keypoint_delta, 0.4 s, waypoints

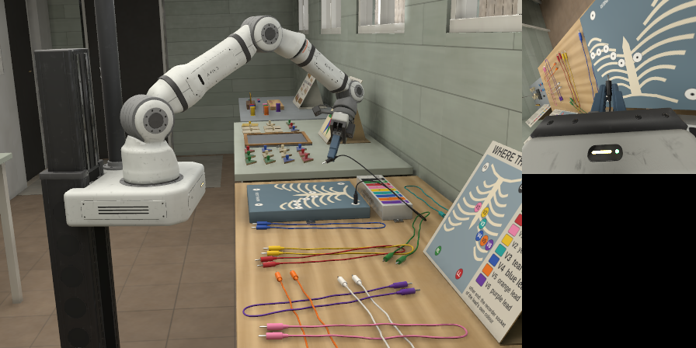R 202 361 1717, -32 78 -54, 13 60 79, 11. Base. Camera 1312, -1 23 97, 100 3 0

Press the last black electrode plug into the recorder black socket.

R511482579580509490593493469 B500500500
